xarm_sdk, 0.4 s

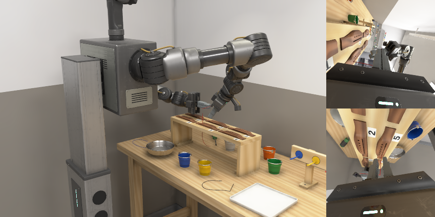R 501 -83 233, -8 58 -81, -90 -40 -19, 14. L 540 -8 253, 14 -99 -1, 0 -1 100, 0. Base. Camera -615 -1332 726, 53 80 -27, 83 -56 -2
right.set_servo_cartesian([501.2, -83.3, 232.5, -167.0, 33.5, -58.9])
right.set_gripper_position(108)
left.set_servo_cartesian([540.2, -8.2, 253.3, 90.3, 0.1, 8.2])
left.set_gripper_position(2)
base.move(0.0, 0.0, 0.0)

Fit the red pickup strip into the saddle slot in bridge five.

right.set_servo_cartesian([511.1, -101.8, 259.8, -164.8, 11.9, -28.3])
left.set_servo_cartesian([541.1, -7.5, 243.6, 90.3, 0.1, 8.2])
left.set_gripper_position(0)
base.move(0.1, 0.0, 0.0)
